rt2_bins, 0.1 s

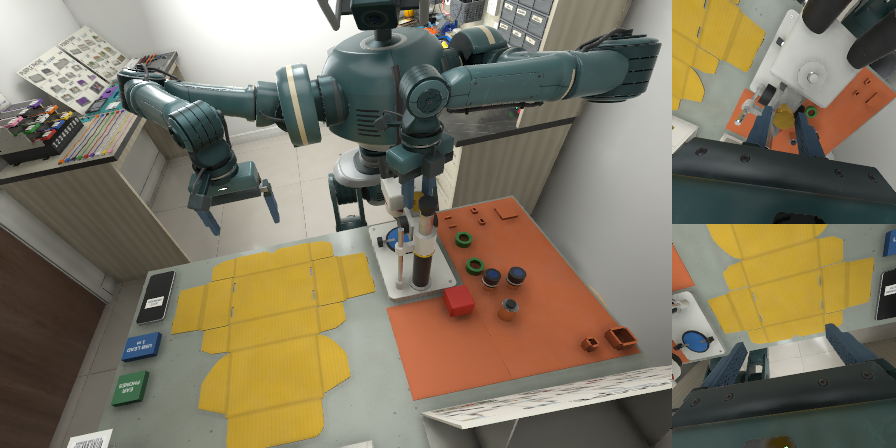R 320 -358 246, 0 0 -100, 0 -100 0, 110. L 340 -18 236, 2 0 -100, -34 94 0, 33. Base. Camera 775 -187 667, -69 0 -73, 15 98 -14

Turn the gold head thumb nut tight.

0 128 128 128 128 128 128 0 128 128 128 127 128 174 178 128 128 128
